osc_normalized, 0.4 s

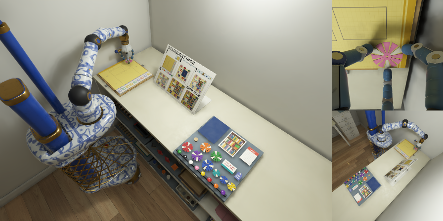R 585 342 34, 0 1 -100, 51 86 1, 57, tips 0 -37 146, 31 18 146, -31 18 146. Base. Camera -63 -812 983, 42 45 -79, 73 -68 0

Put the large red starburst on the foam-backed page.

[0.000, 0.001, 0.017, 0.000, 0.000, 0.000, 0.12, 0.000, 0.000, 0.000, 0.000, 0.000, 0.000, 0.003, -0.003, 0.001, 0.000, 0.000, 0.000]
